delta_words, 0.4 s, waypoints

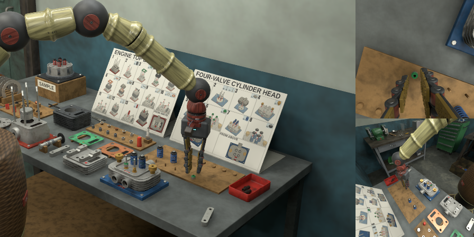R 80 874 1675, 0 100 1, -96 -1 28, 22. Base. Camera 929, 1 38 92, 100 -3 0

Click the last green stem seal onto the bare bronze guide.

R right 2 down 24 near 2 tipaway 0 B500500500
